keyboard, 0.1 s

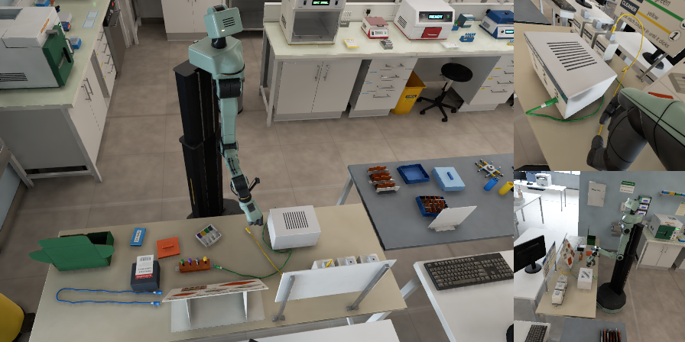R 72 1458 954, -1 96 27, 53 23 -81, 14, tips 22 33 129, 23 80 131, 8 52 89, -13 48 80. Base. Camera 1571, 5 75 66, 100 -6 0

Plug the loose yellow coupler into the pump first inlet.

> a1 f2 s4 q5 l1
